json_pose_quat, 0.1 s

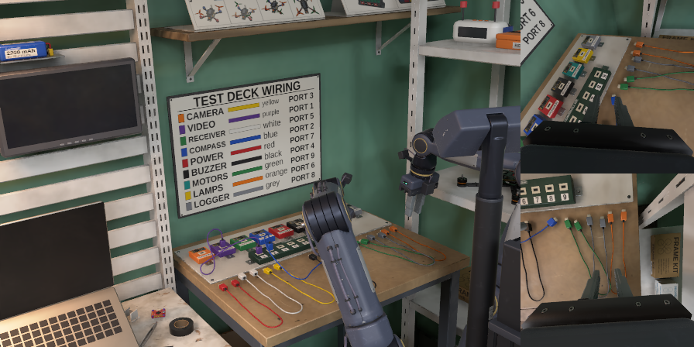R 424 -261 130, 21 0 -98, 0 -100 0, 27. L 549 -80 98, 47 -54 -70, -88 -35 -33, 26. Base. Camera -767 988 821, 81 -49 -32, -53 -84 -5
{"right": {"position": [0.424, -0.261, 0.130], "rotation": [0.001, -0.995, 0.001, -0.103], "gripper": 0.027}, "left": {"position": [0.549, -0.080, 0.098], "rotation": [0.072, 0.726, -0.567, 0.382], "gripper": 0.026}, "base": [0.000, 0.000, 0.000]}

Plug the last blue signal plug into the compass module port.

{"left": {"position": [0.550, -0.080, 0.072], "rotation": [0.173, 0.793, -0.463, 0.357]}}
